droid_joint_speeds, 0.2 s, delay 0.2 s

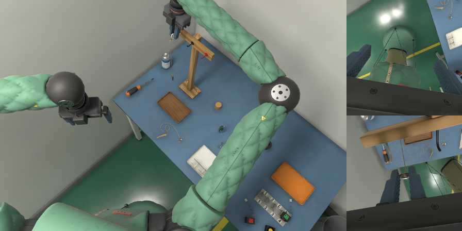R joints -56 140 65 81 123 -93 86, 857 -281 510, -9 11 -99, -77 -64 0, 17. L joints 142 34 -98 125 -43 85 -95, 445 22 596, 0 0 -100, 0 -100 0, 110. Torso joints 707. Camera 136 -217 1338, 38 -4 -92, -7 -100 1

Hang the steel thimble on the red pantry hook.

[0.29, -0.25, -0.28, 0.35, 0.08, 0.06, -0.01, 1.00, -0.01, 0.01, -0.01, 0.01, -0.01, -0.01, 0.00, 0.00, 0.007]
